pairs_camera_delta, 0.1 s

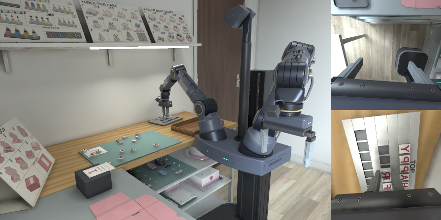R 4 41 1895, 4 97 24, -75 -13 64, 25. L 335 126 646, 4 97 24, -58 -17 80, 110. Base. Camera 1339, -4 -97 -23

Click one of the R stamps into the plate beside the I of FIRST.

R: position x=+0 y=+10 z=+2 grip=-25 | L: position x=+0 y=+0 z=+0 rotation rx=+0.1 ry=+0.0 rz=+0.0 | base forward=+0 left=+0 turn_left=+0.0
